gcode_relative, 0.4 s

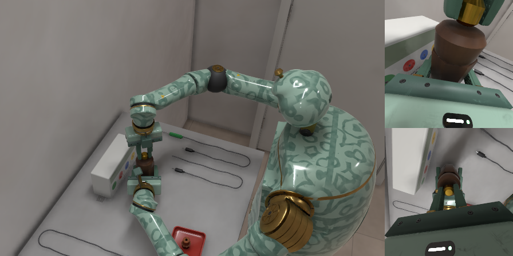R 535 3 174, 0 0 -100, -81 -58 0, 23. L 542 -17 74, 35 -90 -26, -93 -36 0, 62. Base. Camera 155 862 1199, 18 -70 -69, -95 -31 6

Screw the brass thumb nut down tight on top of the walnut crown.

T1 G91 G1 X-0.1 Y0.0 Z0.0 A0.2 B-0.5 C-50.9 S0.0
T2 G91 G1 X0.0 Y0.0 Z0.0 A0.0 B0.0 C0.0 S52.3
